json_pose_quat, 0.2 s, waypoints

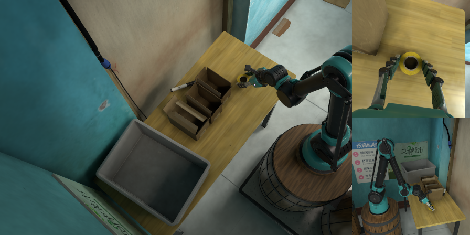R 691 -129 25, 56 0 -83, 0 -100 0, 60. Camera 345 534 1537, 30 -19 -93, -76 -64 -11
{"arm": {"position": [0.691, -0.129, 0.025], "rotation": [0.000, 0.956, -0.001, 0.293], "gripper": 0.060}}

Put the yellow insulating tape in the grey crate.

{"arm": {"rotation": [0.000, 0.956, -0.001, 0.292], "gripper": 0.050}}
